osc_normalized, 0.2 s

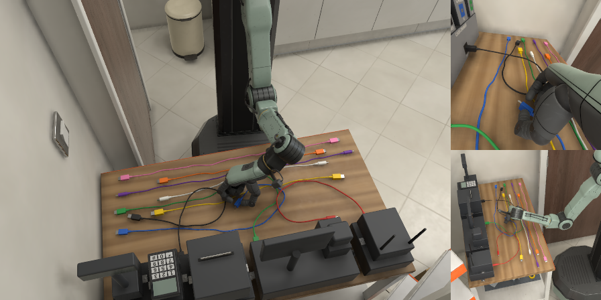R 640 -111 8, 38 -14 -91, -35 -94 0, 11, tips 23 35 129, 24 78 130, 8 53 90, -14 48 79. Base. Camera 1149 -178 1108, -55 4 -84, 9 100 -2

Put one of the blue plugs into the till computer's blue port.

[-0.022, 0.036, -0.020, -0.001, 0.001, -0.126, 0.85, -0.001, 0.010, 0.001, 0.000, -0.007, 0.000, 0.000, 0.000, 0.000, 0.000, 0.000, 0.000, 0.000, 0.000, 0.000]
